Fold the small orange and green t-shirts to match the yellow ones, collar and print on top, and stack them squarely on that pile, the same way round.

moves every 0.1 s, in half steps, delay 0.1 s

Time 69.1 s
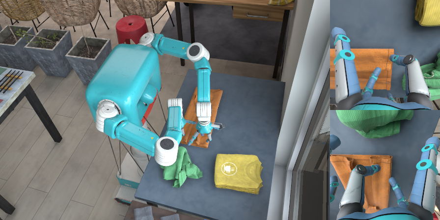C548 R479826501501600500454500589032t500477623i595500610m500523623r403500608e468764430 L514826491501600499546499411032t500523623i594500611m500478623r405500610e511743557

R502510498 L494510503502502502500
R501522494500502500500 L490522504502504502500
R501530494500504500500 L490530502502506500500
R501532496 L494530501500504500500
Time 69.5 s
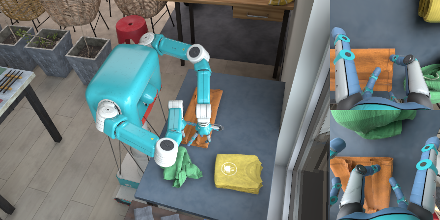C548 R479830500500600500455500589032t500477623i595500610m500523623r403500608e467765430 L513829491500600500545500411032t500523623i594500611m500478623r405500610e511745557

R500530498500502500500 L496530503500502500500
R498526500 L496528503
R498514500 L498514500
L500502500500500500500
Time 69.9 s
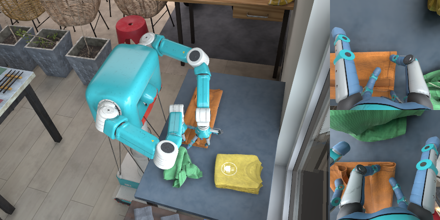C548 R479836500500600500456500590032t500477623i595500610m500523623r403500608e467770430 L512836492500600500543500410032t500523623i594500611m500478623r405500610e510749556

R500498500
hold
hold
L498498500
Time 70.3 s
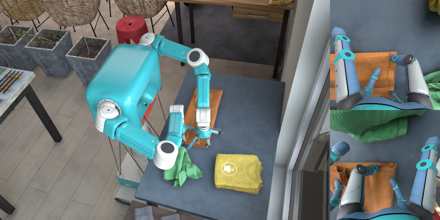C548 R480837499500600500456500590032t500477623i595500610m500523623r403500608e467770430 L512836491500600500543500410032t500523623i594500611m500478623r405500610e510750556

R498500500 L498500500
R498502500 L498504500
R498504500 L498504500
R498504502 L498504500
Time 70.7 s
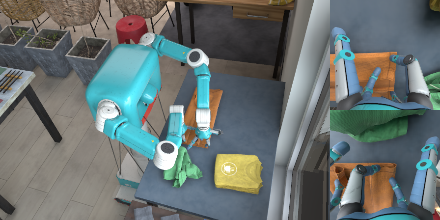C548 R479837499500600500456500590032t500477623i595500610m500523623r403500608e466770430 L512837491500600500543500410032t500523623i594500611m500478623r405500610e510750555

R498504502 L498504500
R498504500 L498506500
R498504500
Lt500501501
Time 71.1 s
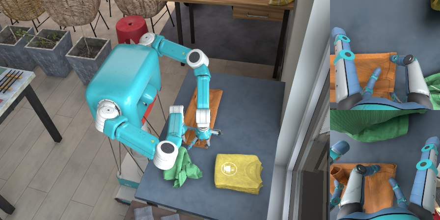C548 R479838500501600500456500590031t500477623i595500610m500522623r403500608e466771430 L512838491500600500543500410031t500522623i594500611m500478623r405500610e510751555

Rm500501501
Rt500500501
hold
hold
